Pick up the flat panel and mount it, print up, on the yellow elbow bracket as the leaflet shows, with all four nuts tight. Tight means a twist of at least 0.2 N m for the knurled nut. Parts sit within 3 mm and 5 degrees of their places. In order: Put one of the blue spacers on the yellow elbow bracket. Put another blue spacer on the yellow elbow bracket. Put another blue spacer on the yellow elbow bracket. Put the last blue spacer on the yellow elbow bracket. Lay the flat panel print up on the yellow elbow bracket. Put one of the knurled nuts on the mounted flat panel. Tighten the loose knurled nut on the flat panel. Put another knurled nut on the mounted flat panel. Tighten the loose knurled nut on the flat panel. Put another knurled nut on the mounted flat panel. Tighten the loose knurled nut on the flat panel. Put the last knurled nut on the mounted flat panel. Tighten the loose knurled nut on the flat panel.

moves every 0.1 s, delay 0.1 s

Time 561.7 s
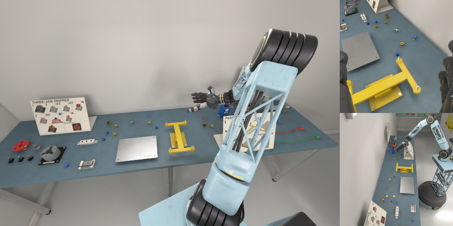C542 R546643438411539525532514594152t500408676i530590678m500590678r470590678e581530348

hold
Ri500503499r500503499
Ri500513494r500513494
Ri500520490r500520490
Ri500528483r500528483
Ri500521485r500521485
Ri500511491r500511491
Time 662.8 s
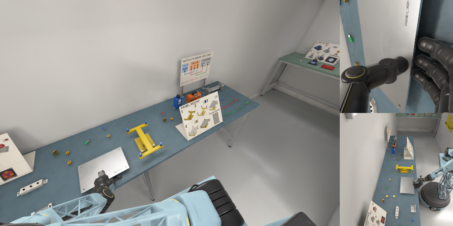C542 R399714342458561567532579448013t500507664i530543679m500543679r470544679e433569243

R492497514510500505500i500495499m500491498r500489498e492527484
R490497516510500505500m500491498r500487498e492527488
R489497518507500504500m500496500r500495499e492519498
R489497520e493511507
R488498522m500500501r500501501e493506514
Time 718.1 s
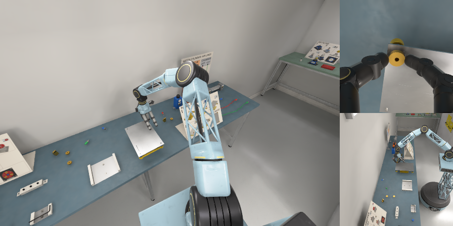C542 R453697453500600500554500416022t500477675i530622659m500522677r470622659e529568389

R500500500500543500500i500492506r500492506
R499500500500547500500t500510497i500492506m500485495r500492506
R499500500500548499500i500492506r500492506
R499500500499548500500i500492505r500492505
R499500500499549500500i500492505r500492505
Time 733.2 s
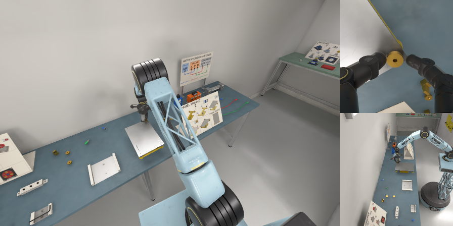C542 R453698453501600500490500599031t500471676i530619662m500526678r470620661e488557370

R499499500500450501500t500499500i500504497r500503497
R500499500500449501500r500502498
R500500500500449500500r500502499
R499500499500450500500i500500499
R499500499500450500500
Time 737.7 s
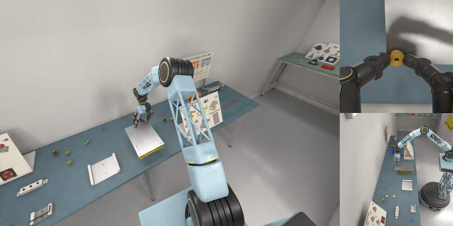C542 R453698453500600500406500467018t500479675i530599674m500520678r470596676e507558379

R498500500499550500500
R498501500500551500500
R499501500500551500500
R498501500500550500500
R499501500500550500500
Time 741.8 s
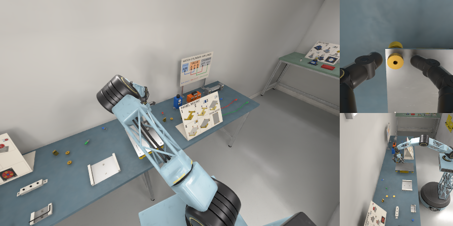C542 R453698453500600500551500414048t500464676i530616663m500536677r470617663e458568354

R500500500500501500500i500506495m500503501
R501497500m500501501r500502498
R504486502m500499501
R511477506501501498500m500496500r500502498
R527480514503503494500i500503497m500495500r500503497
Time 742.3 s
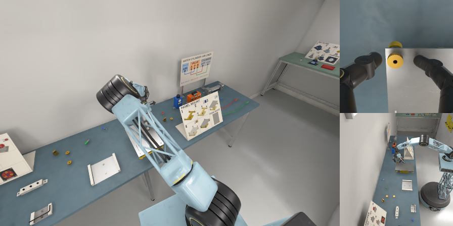C542 R454696453500600500550500413051t500464676i530623659m500539678r470622659e458567354

R541491521504504490500
R550501526504505489500m500497500
R553507528504506488500r500504496
R553509528505505488500
R552511527506505488500
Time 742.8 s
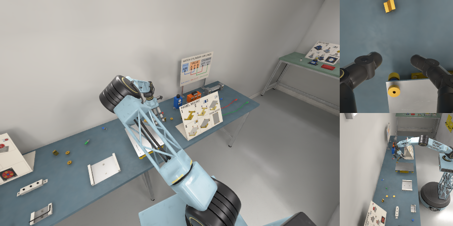C542 R477692465518598506542497409045t500464676i530623659m500533678r470622659e458574359

R553510527506505488500
R552512527506505488500
R548518525506505489500
R541525521506504491500
R526528513504502494500
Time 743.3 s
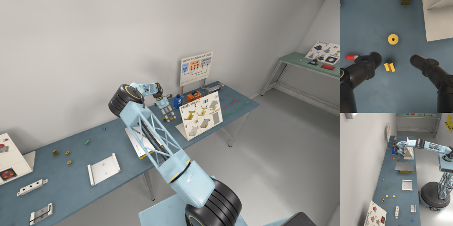C542 R504699479537592512533499406045t500464676i530623659m500533678r470622659e459589368

R512527506502501496500
R503517502
hold
hold
hold
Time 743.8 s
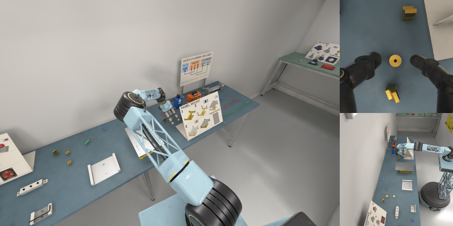C542 R509708481542590513532499405045t500464676i530622659m500533678r470622659e459596370

hold
hold
hold
R499500500
hold
hold
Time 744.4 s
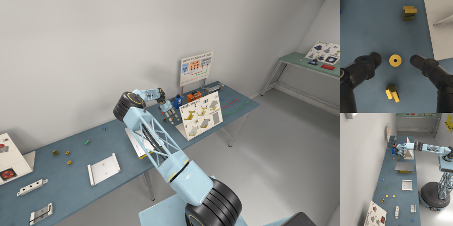C542 R508708481542590514532499405045t500464676i530622659m500533678r470622659e459596370

hold
R499511499t500502500i500502498m500497500r500503497
R498522498m500497499
R497529499t500508498i500500499m500488497r500500499
R498526499t500503500i500503497m500498500r500503497
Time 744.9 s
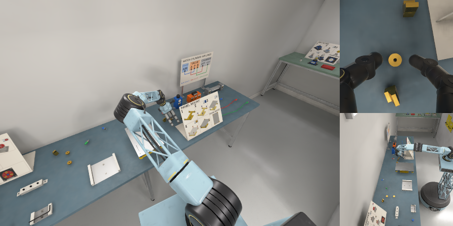C542 R508714481542590514532499405041t500466676i530622660m500530678r470621660e458599370

R499521499t500505499i500503497m500494499r500503497
R500514500t500499501i500505496m500504502
R500507500i500505496r500505496
R500502500m500504501
hold
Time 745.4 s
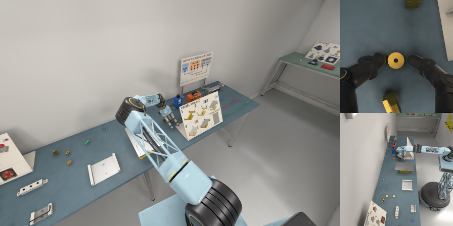C542 R507722481542590514532500405035t500470675i530624658m500529678r470621660e458605372

Rt500498501r500504496
R500501500500500500500t500500501m500497500r500502498
Rt500504501m500494500r500502498
R500500500t500504500
R500500499t500505500m500494500
Rt500506500m500494500
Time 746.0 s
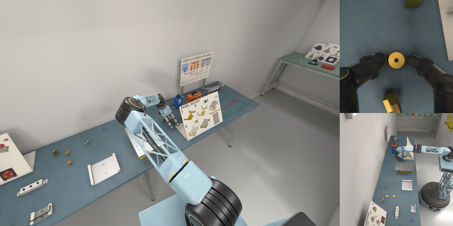C542 R507722481542590514532500405027t500473676i530625657m500523678r470622660e458605372

hold
Rt500501499m500498499
Rt500503499i500497502m500495498r500500499
Ri500495504r500498502
Rt500504499i500493506m500494498r500498502
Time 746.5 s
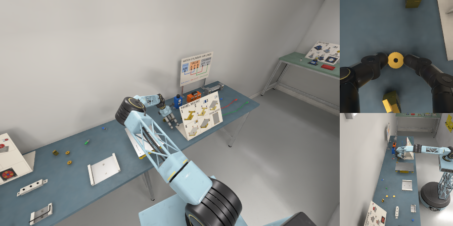C542 R507722481542590514532500405023t500474676i530622659m500521678r470620661e458605371

R500498500i500493506r500499501
R500490500i500492506r500499501
R500480500t500504499i500496503
R500474500i500497502r500499501
R500476500i500497502
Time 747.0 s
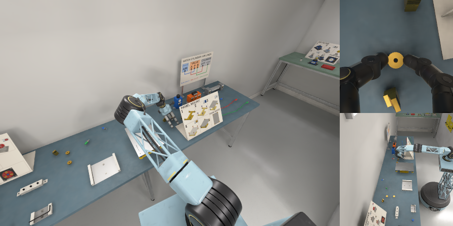C542 R507715481542590514532500405023t500475676i530613666m500521678r470617663e458600370

R501485501
R501494500
hold
hold
R496487494499497502500
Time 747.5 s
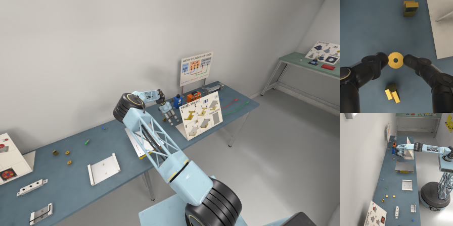C542 R507711481542590514532500405023t500475676i530611668m500521678r470617664e458598370

R491474488498492504500e498467486
R483465477498486508500e493455475
R477467467497481510500e489454467
R474470463497477511500e490454464
R475475462497476511500e495456466
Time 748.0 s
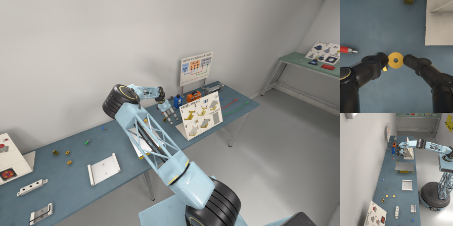C542 R498696469524595520556503417023t500475676i530611668m500521678r470617664e454577356

R477479463498476511500e499460469
R481482463499476509500e500464470
R485483462500476507500e509459473
R488484462501476505500e522452478
R492485461501474504500e532448481
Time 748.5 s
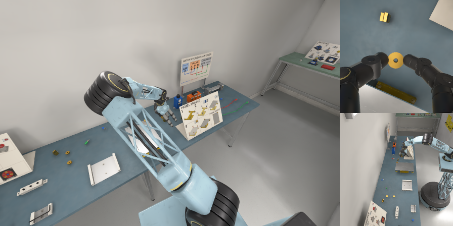C542 R488687449501597525585513449023t500475676i530611668m500521678r470617664e458554342

R496486459502472502500e537449482
R499487457502472501500e540452483
R503489457503472500500e542457484
R506492457503472499500e543462485
R507493458504472498500e543466486
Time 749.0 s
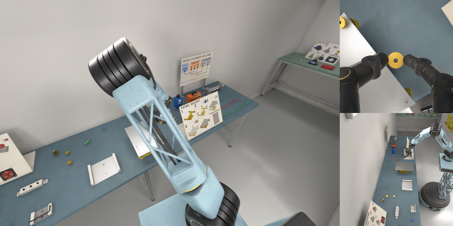C542 R487681430487595528598516492023t500475676i530611668m500521678r470617664e474534334

R506495461504474498500e540471488
R507498464504477499500e536477492
R507500467504478499500
R507500468504478499500
R507502470505479498500
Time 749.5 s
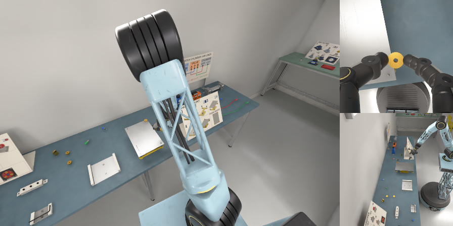C542 R491680409477593529591510539023t500475676i530611668m500521678r470617664e498518327

R506506472505481499500
R505509474504483499500e501500499
R505509475504483499500e488503497
R504509476504483499500e481507498
R502516481504485499500e477513507
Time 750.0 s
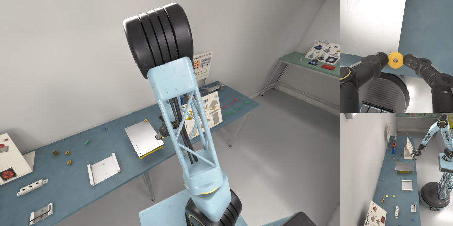C542 R493683396470591529574503567023t500475676i530611668m500521678r470617664e498518326

R499522487504488500500
R498518493503493500500
R499507498501497500500
hold
R501499500
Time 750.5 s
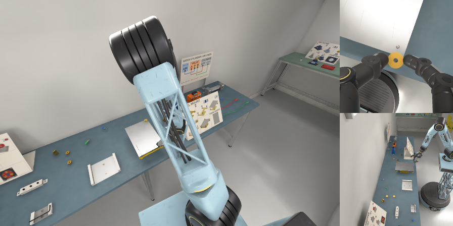C542 R493690393467590529566500575023t500475676i530611668m500521678r470617664e490523331

hold
hold
hold
R500499499
hold
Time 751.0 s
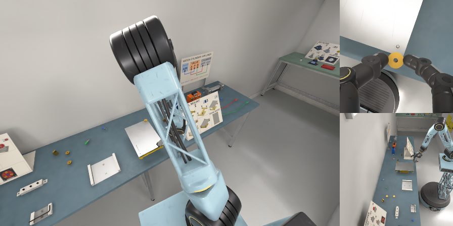C542 R493690392467590529566500575023t500475676i530611668m500521678r470617664e491523330

hold
hold
hold
R493503509
R488507517
R489513516
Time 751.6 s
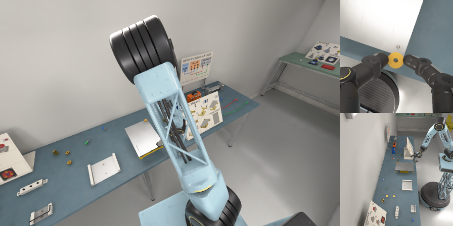C542 R492690393467590529566500575023t500475676i530611668m500521678r470617664e490523331

R494516507
R499515501
R500512500501501500500
R500507500500508500500
R500502499500516500500
